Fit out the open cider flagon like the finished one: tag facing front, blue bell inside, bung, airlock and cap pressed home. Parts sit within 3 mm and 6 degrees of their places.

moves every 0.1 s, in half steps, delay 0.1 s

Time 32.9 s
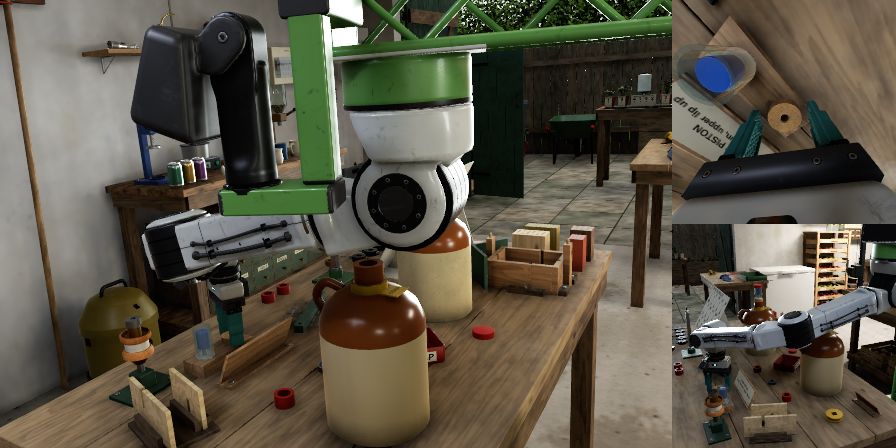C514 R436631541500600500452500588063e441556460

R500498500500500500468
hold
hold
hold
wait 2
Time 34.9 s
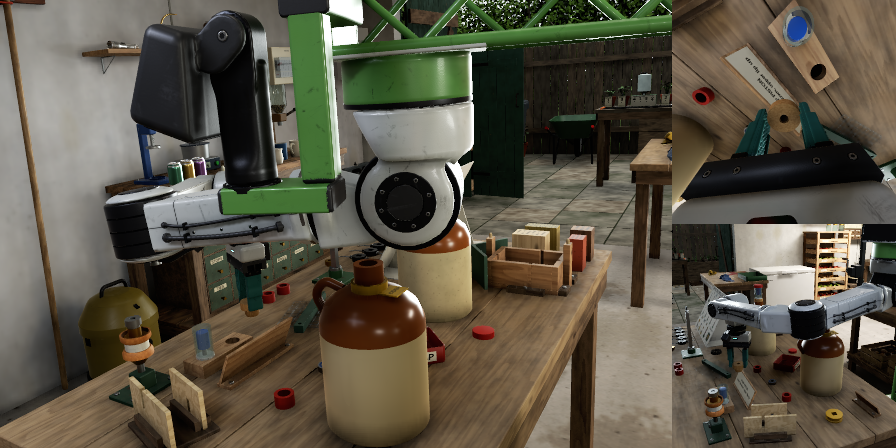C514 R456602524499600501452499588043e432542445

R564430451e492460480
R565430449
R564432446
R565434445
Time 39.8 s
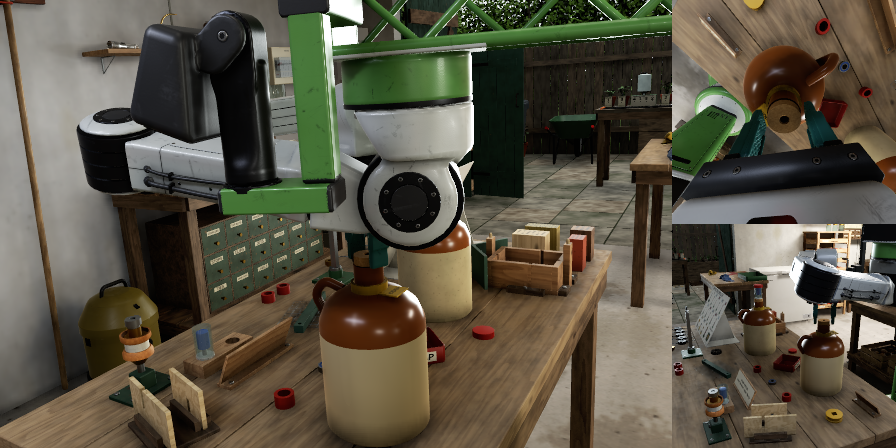C514 R509569470500600500452500588055e432516440

R500478500
R500484500
hold
hold
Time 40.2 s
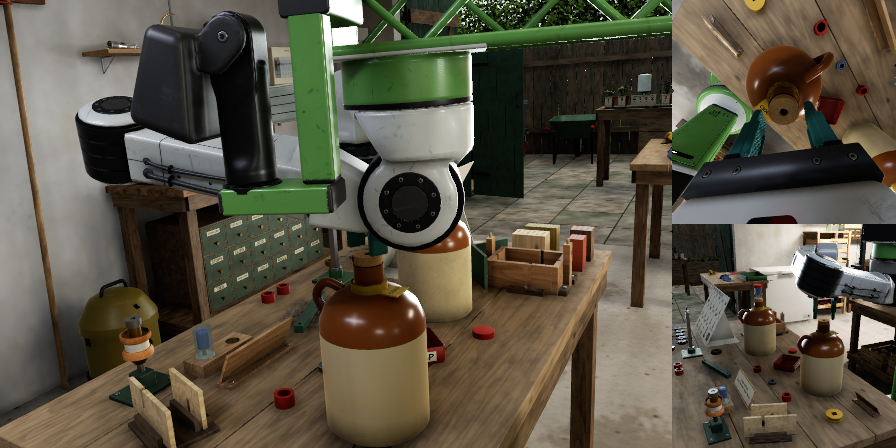C514 R509565470500600500452500588055e432514439

R500500500500500500460
hold
hold
hold
hold
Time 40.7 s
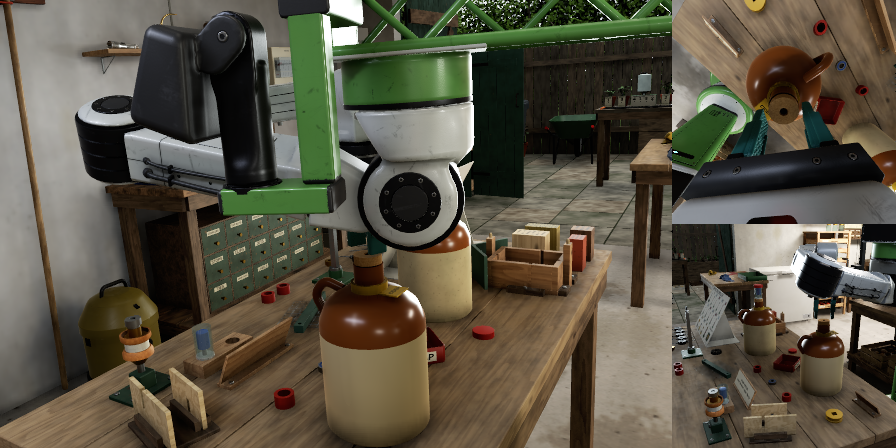C514 R508565470500600500452500588040e432514439

hold
hold
hold
R501500498
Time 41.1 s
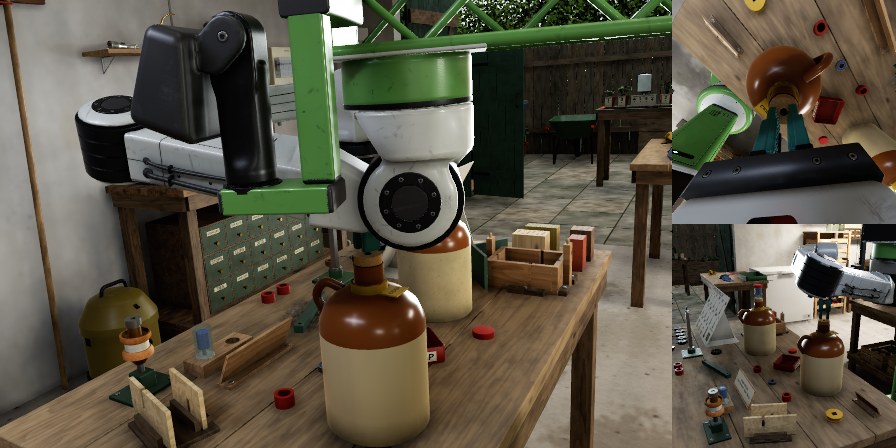C514 R508565470500600500452500588015e432514439

R501506498
R500514500
R500518500
R500522500
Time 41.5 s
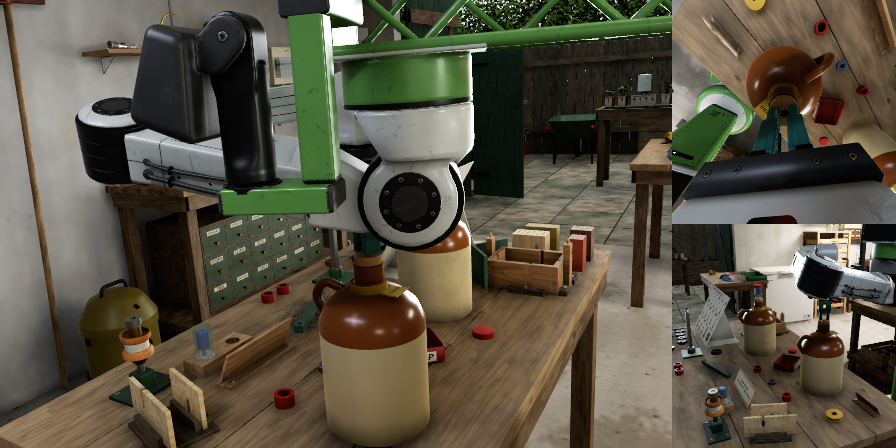C514 R509567470500600500452500588015e432516439

R500530500
R500540500
R500540500
R499500502
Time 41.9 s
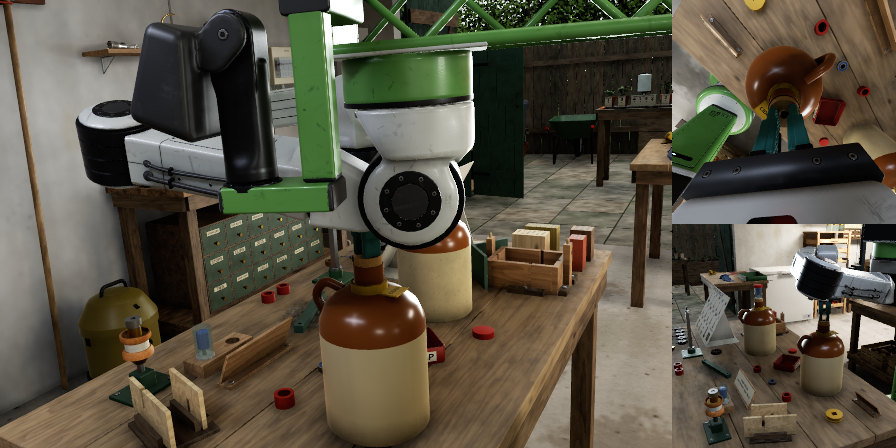C514 R509568470500600500452500588015e432516440

hold
hold
hold
hold
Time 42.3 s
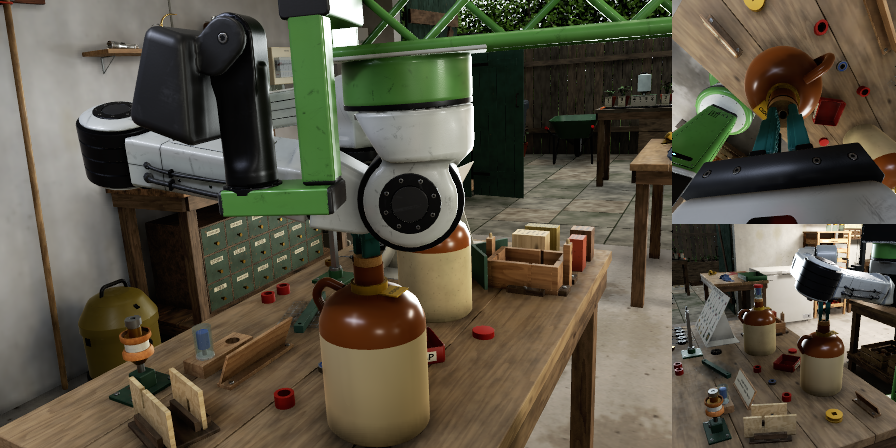C514 R508568470500600500452500588014e432516440

R501494498
R499488497
R492480504
R481476514500500500540
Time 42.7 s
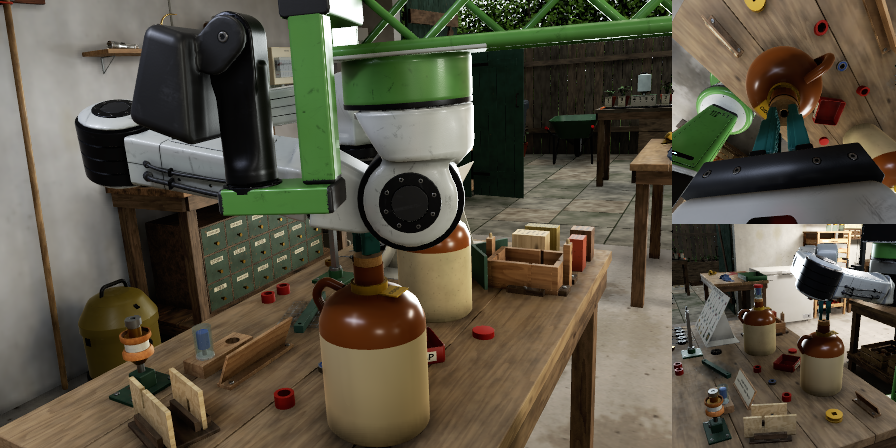C514 R508565470500600500452500588015e432515439

R460476531500500500540
R440478547500500500540
R425484556500500500540e493498457
R418492559500500500540e496480452
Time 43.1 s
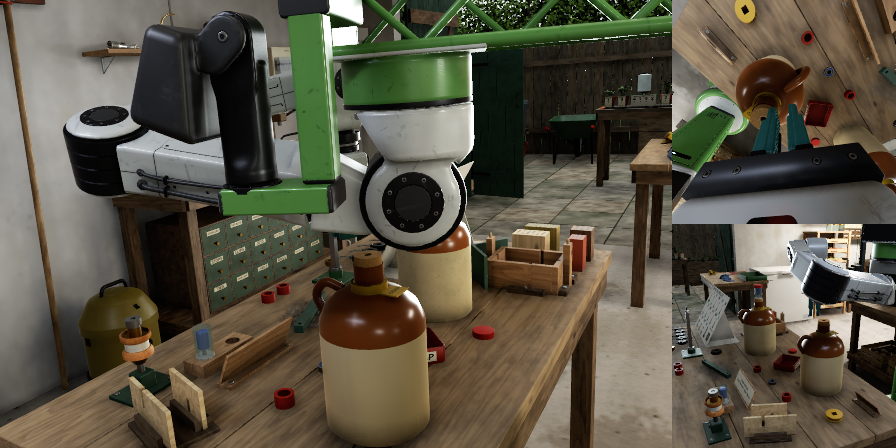C514 R496561479500600500453500588023e430517432

R414502558500500500534e497492465
R412512557
R412524554
R415536549
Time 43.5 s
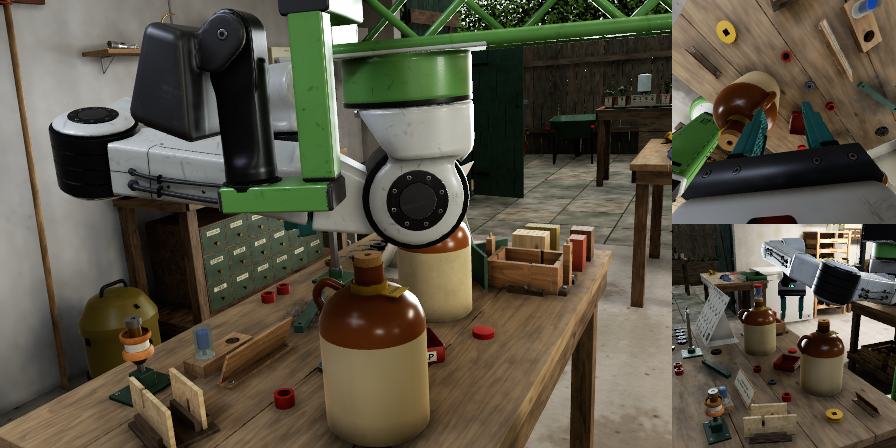C514 R477563492501600499453501588057e429519426

R417546546e496528495
R421554544
R425562541
R428566541
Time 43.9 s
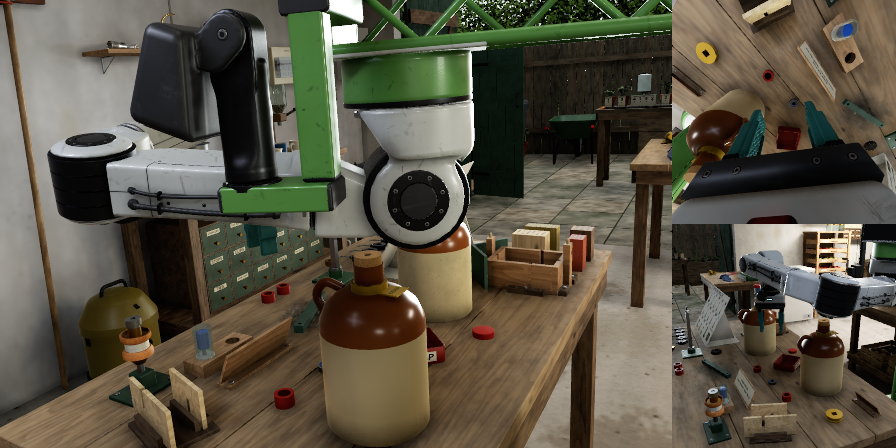C514 R460574501501600499453501588057e428527426

R429566542
R431566543e501534517
R431566546e503530521
R430564548e505530529
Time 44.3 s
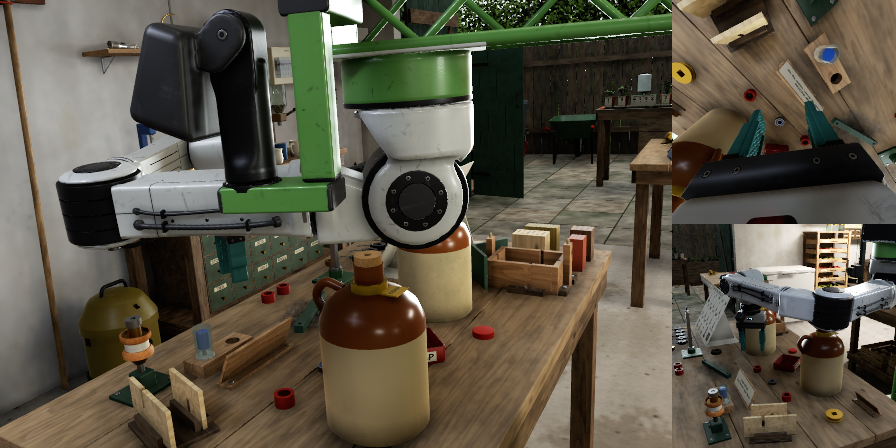C514 R442590511501600499452501588057e428534429

R431564550e507530533
R433562551e510538540
R438560548e512542544
R447558544
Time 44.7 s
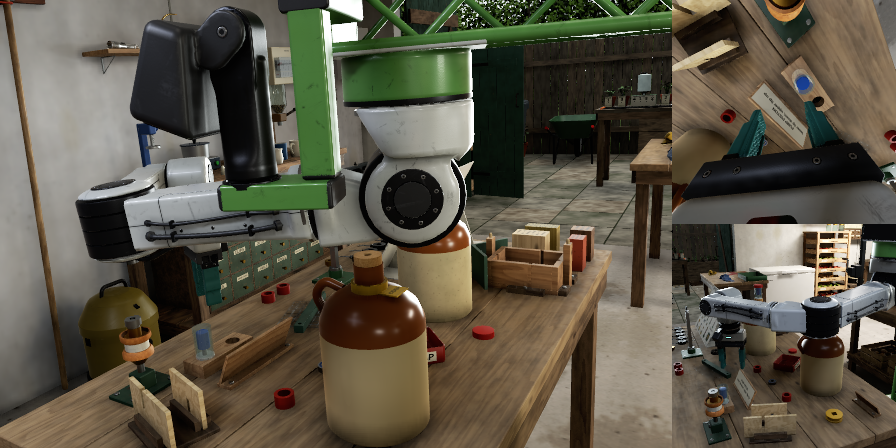C514 R428604521501600499452501588057e430542438

R466546530
R486538515
R498524506
R501512503
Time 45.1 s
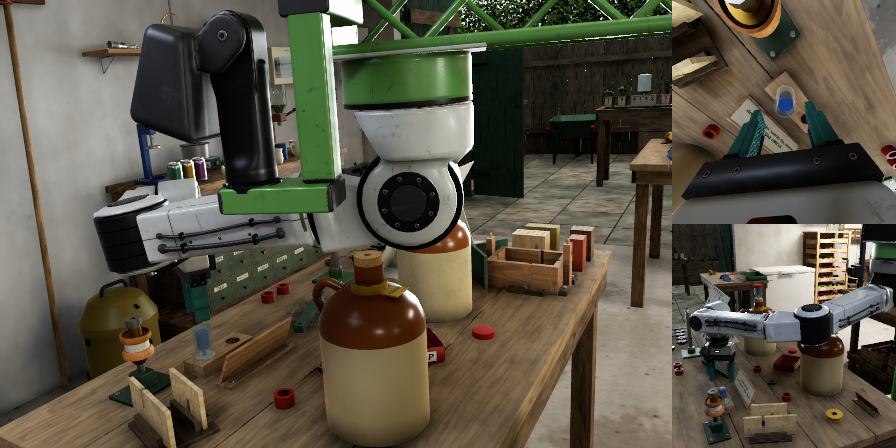C514 R425611524501600500453501588057e432547442

R502504501
hold
hold
hold
R500510500
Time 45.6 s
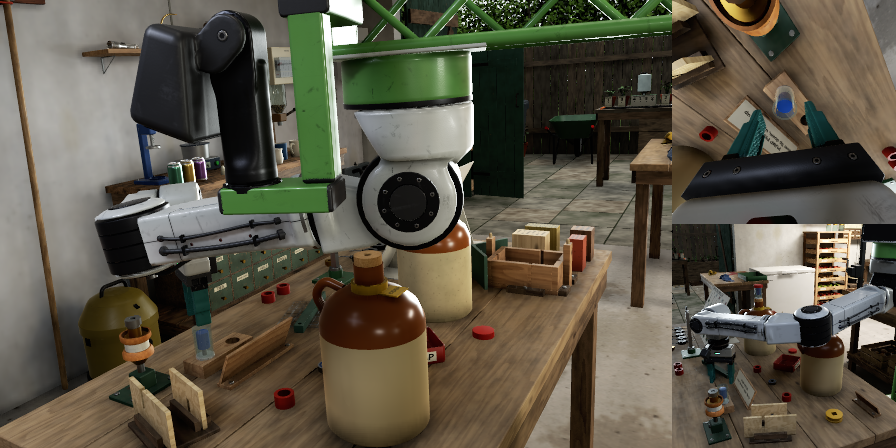C514 R425611524500600500453500588057e432547442

R500522500502500501500
R502536501
R501542503
R501538503
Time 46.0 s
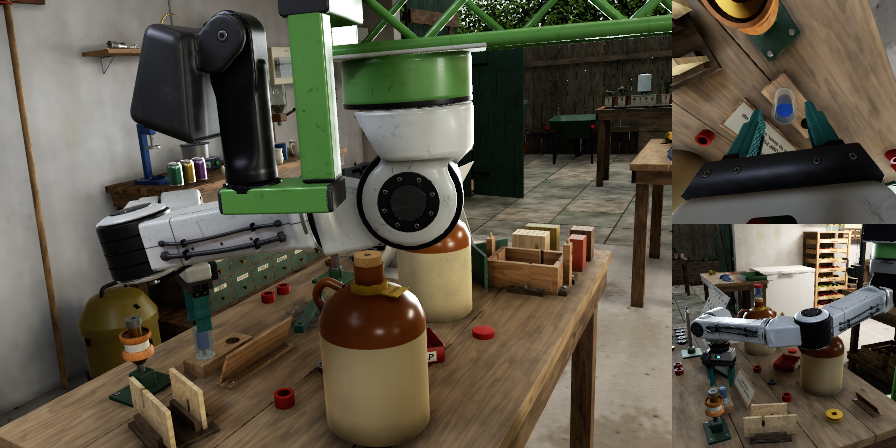C514 R425618525500600500453500588057e433551442

R502528501
R500514500
hold
hold
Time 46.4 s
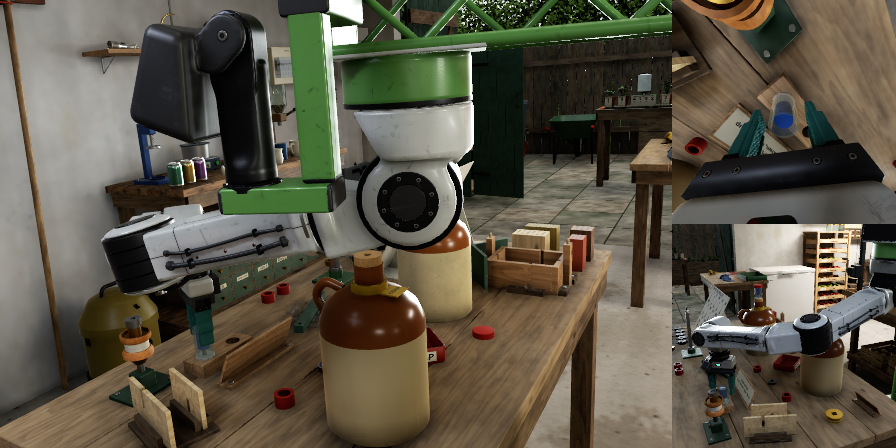C514 R425622525500600501453500588057e433554443

R501498498499500502468
hold
R502500501500500500500
Re499494504
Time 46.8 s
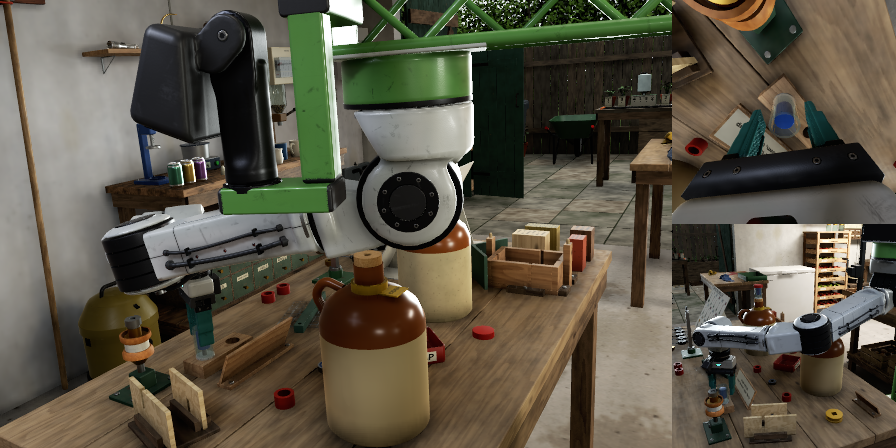C514 R425622525499600500453500588051e433553443

hold
hold
hold
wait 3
R500480500
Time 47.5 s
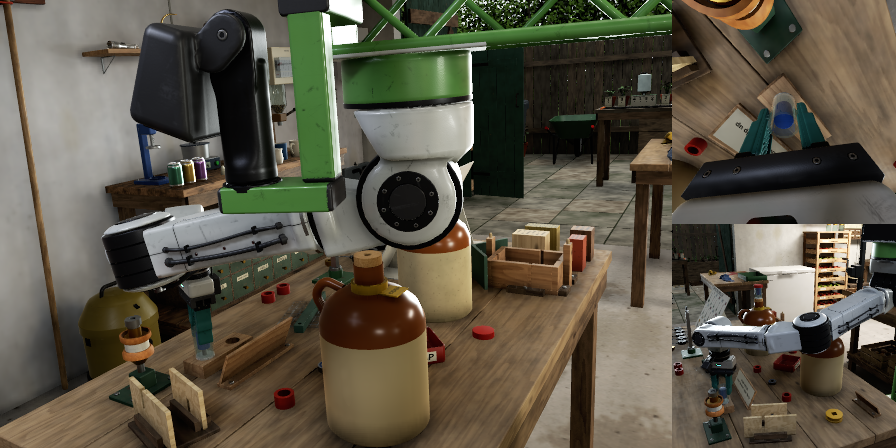C514 R425622525500600500453500588037e433553443

R500458500
R500430500
R501410498
R501394498e491438499
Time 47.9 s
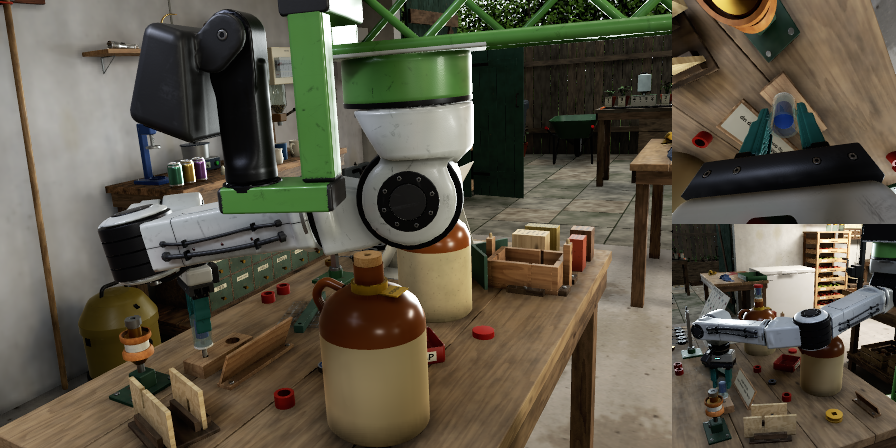C514 R425611525499600500453499588037e432546442

R500390500
R500388500
R500388500
R500392500e502440504
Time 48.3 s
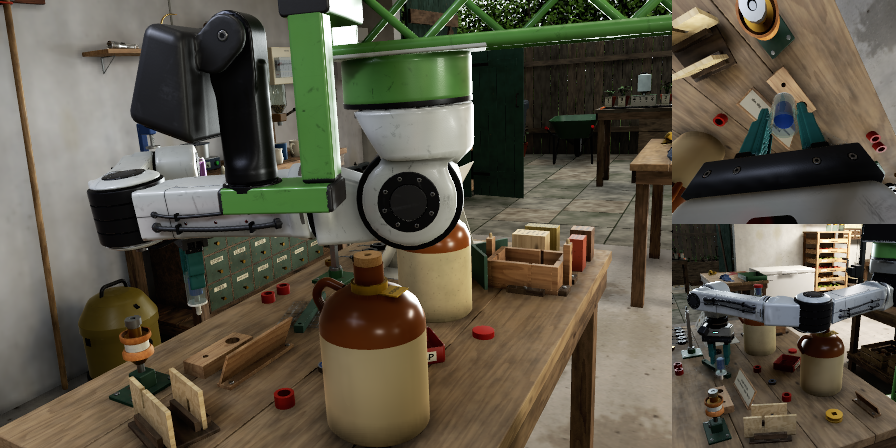C514 R425587525500600500453499588037e431533442

R503400499e504438508
R503424499
R502450501
R500474500
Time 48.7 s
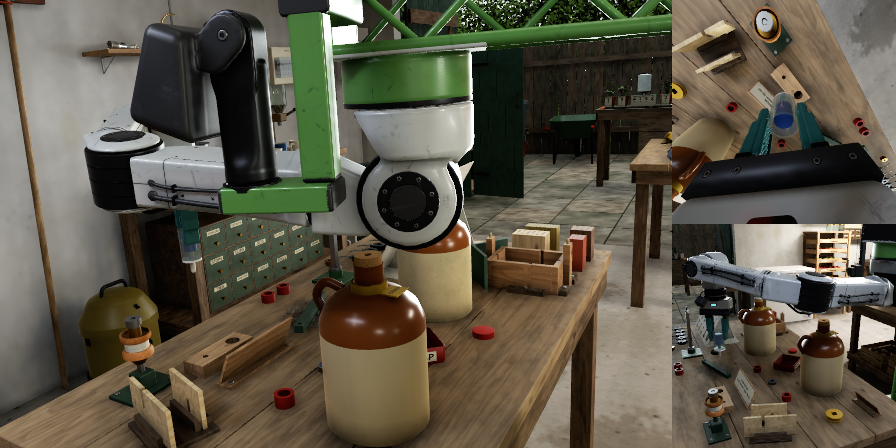C514 R425568525500600500453500588037e432523443

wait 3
R500500500
hold
R500500500
hold
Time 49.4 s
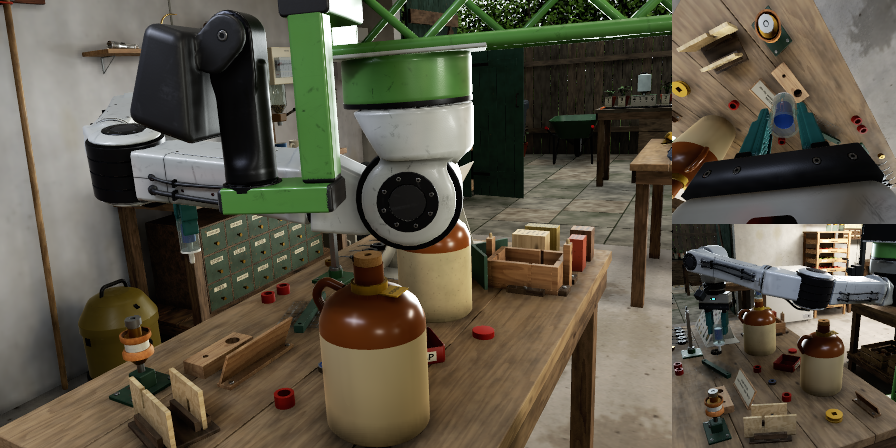C514 R425567525500600500453500588037e432523444

R500500500
hold
R500500500
B499500500
B493501500
B480502500
B466503500
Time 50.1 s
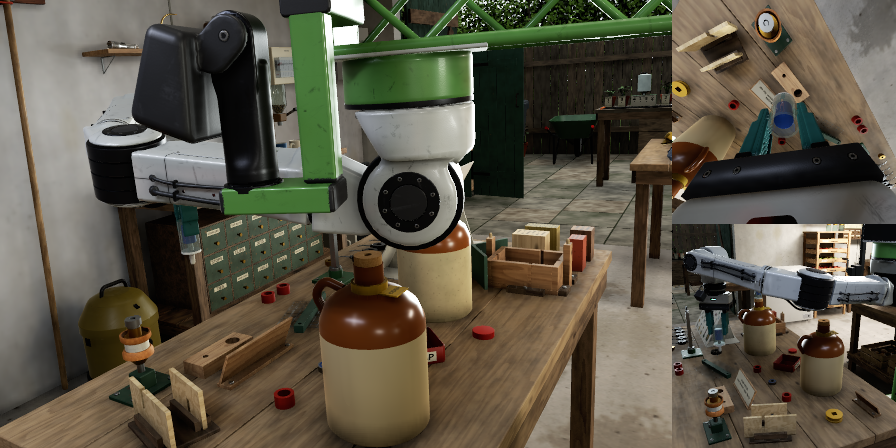C514 R427567524500600500452500588037e436523442

B455503500
B448504500
B443505500
B442505499
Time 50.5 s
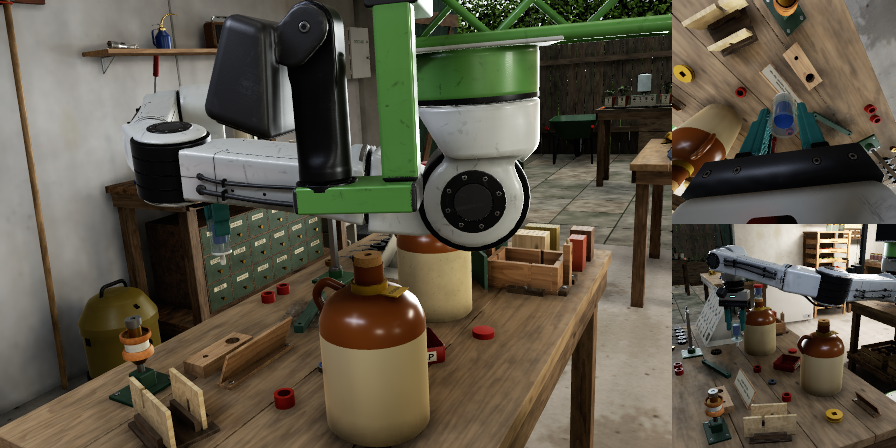C514 R447567517500600500453500588037e457523435

B444504499
B450504500
B460503500
B472502500
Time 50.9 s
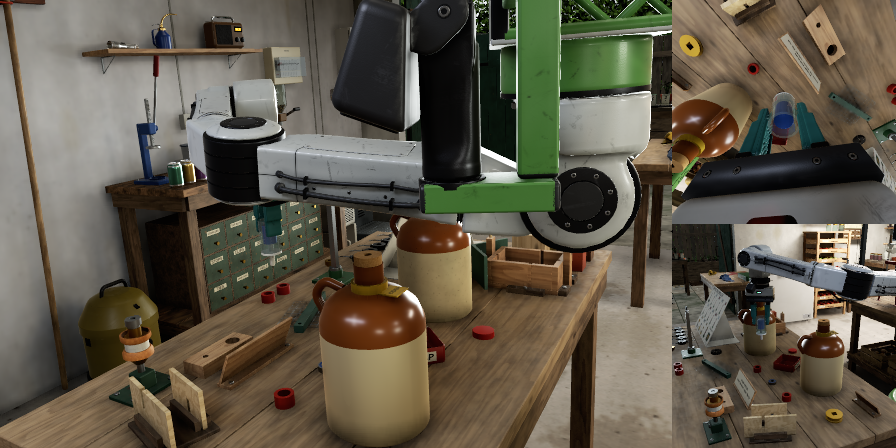C514 R472567510499600500453499588037e478523429

B486501500
B496501500
B499500500
B498500500
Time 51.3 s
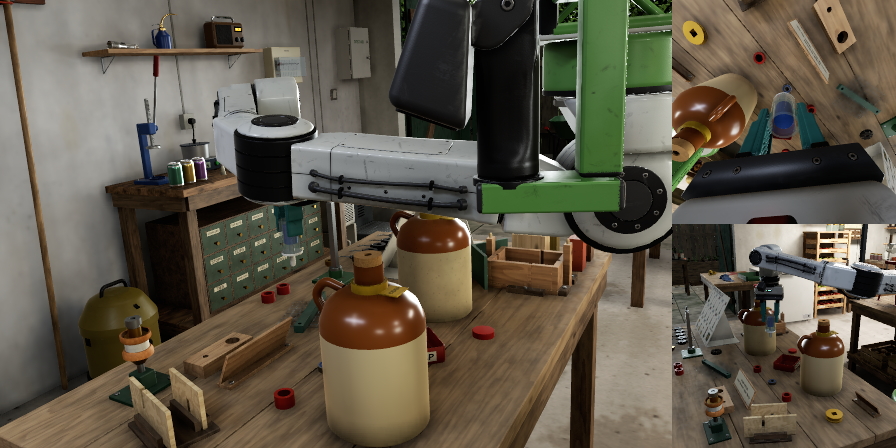C514 R475567509500600500453500588037e482523428

B497500500
B497501500
B496501500
B495500500
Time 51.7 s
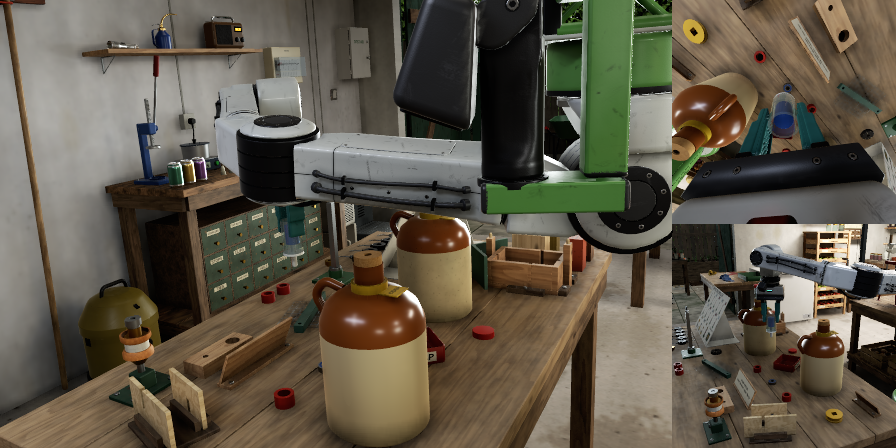C514 R477567508500600500453500588037e484523427

B494500500
B493501500
B492501500
B492500500
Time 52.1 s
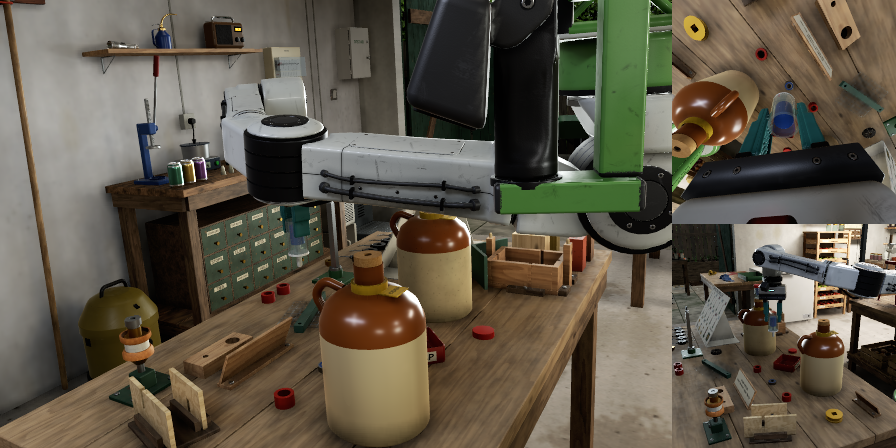C514 R480567507500600500453500588037e486523426

B492500500
B491501500
B490501500
B490501500
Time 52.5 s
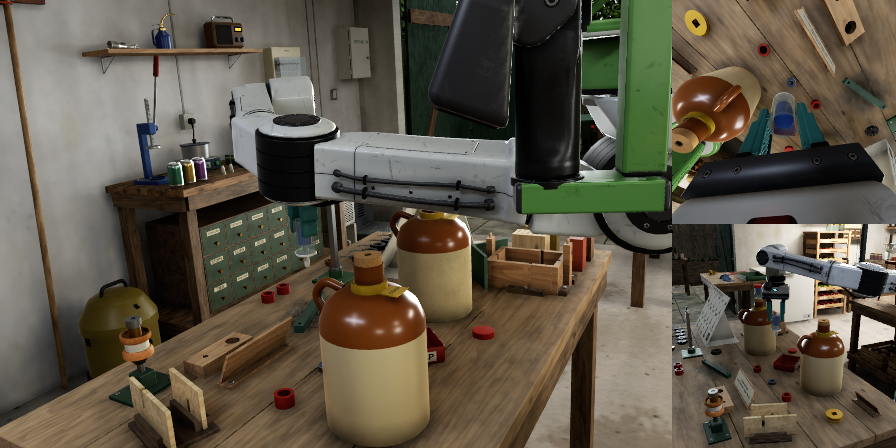C514 R483567506500600500453500588037e490523425

B490501500
B490501500
B489501500
B489501499
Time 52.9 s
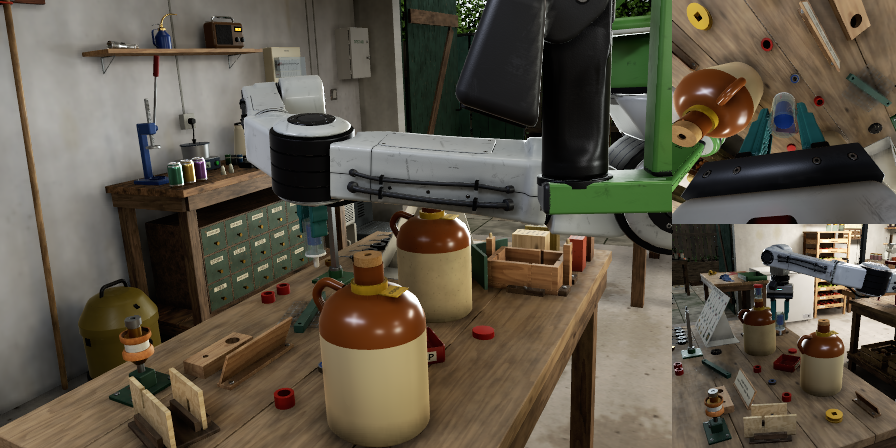C514 R487567505500600500453500588037e495523423

B490501500
B490501500
B490501500
B490500500
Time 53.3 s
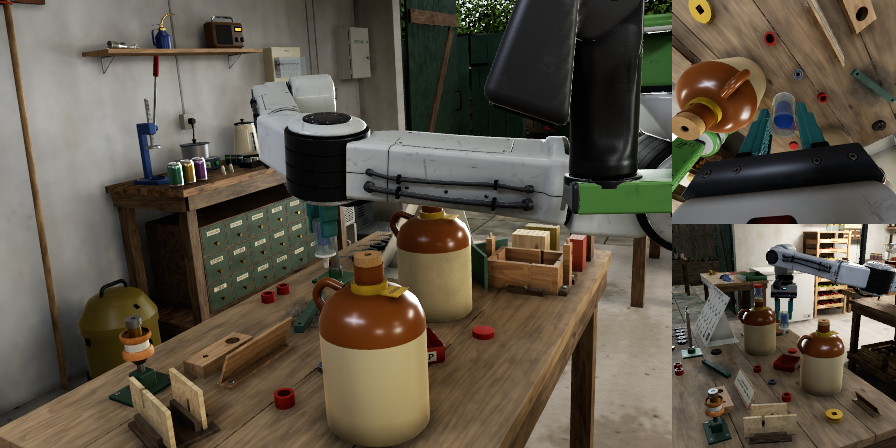C514 R492567503500600500453500588037e499523422

B491500500
B491501500
B491501500
B492501500
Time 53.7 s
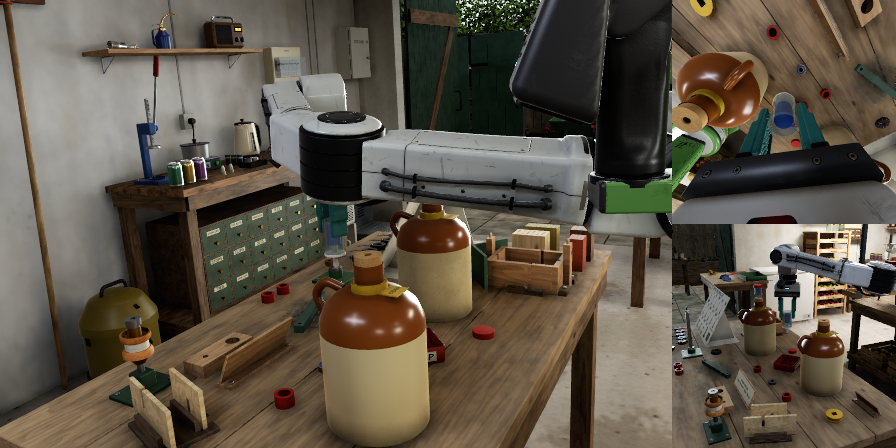C514 R496567502500600500453500588037e503523421

B493500500
B494500500
B494501500
B495501500
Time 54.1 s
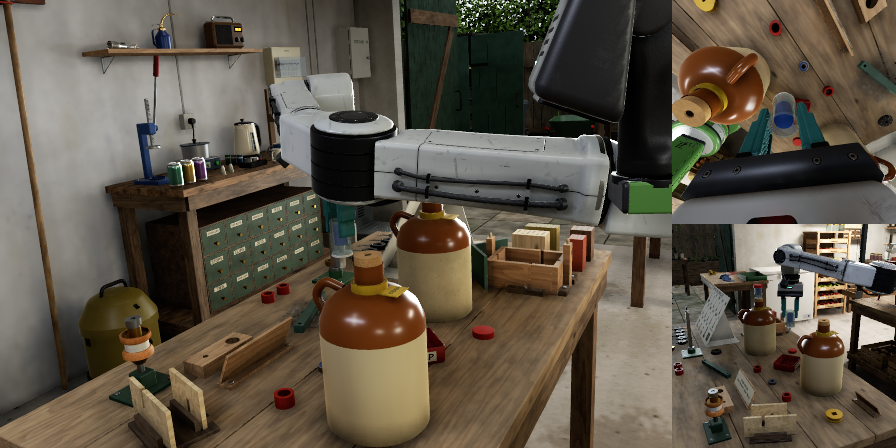C514 R499567501500600500453500588037e506523420

B496500500
B497500500
B498500500
B499500500
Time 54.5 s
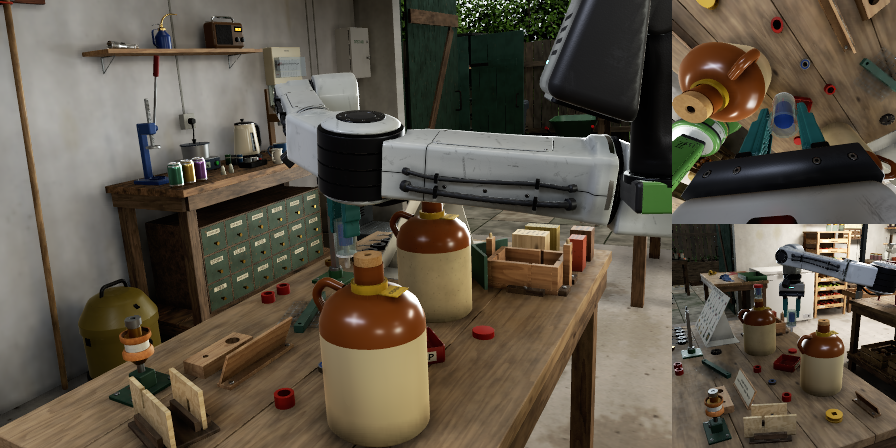C514 R501567501500600500453500588037e507523420

hold
hold
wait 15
R501488491
R504476479
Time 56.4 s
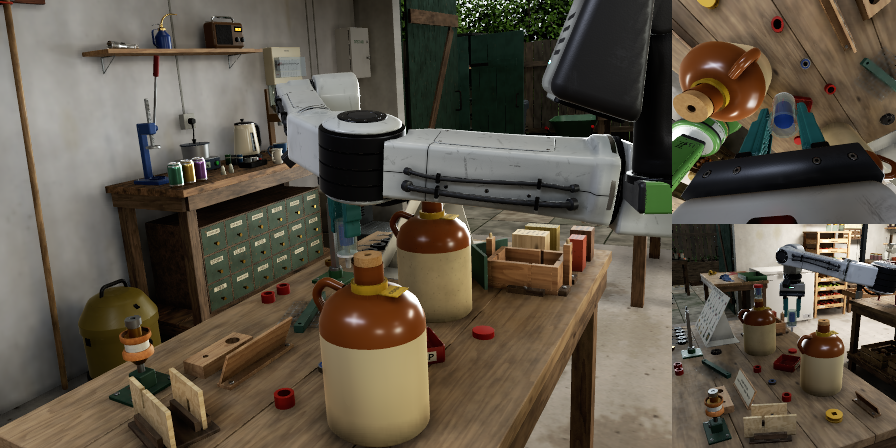C514 R501566500500600500453500588037e507523419

R506458466
R506444454e496458459
R510434444e499442447
R513430437e500446445
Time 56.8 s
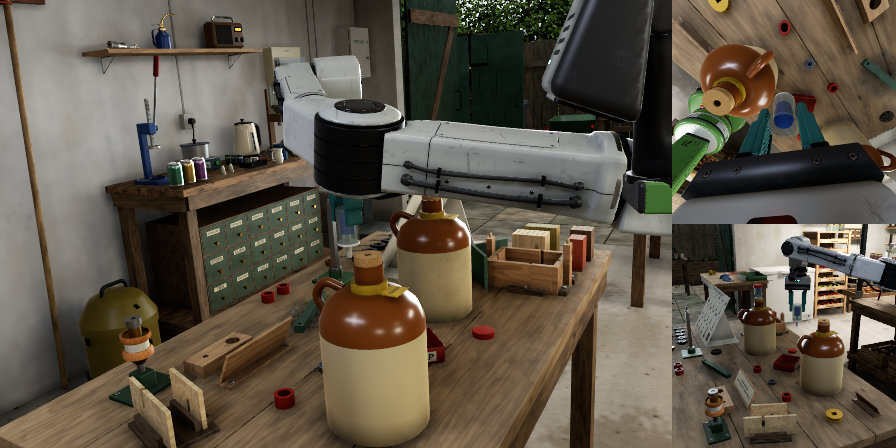C514 R502557492499600500453499588037e506515410

R516432432e504446436
R521440428e508444429
R526466428e506466430
R524492434e501492436
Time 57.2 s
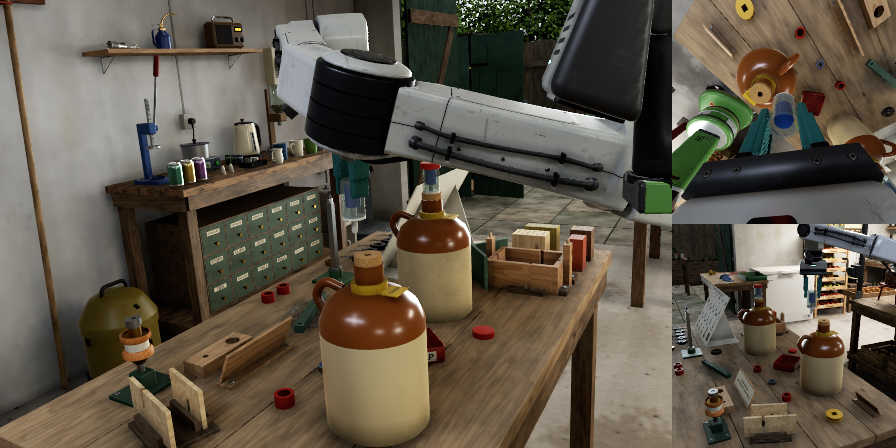C514 R507543475499600501453499588037e507505395

R516514458e498508460
R507524483e497514483
R501522498
R498512499
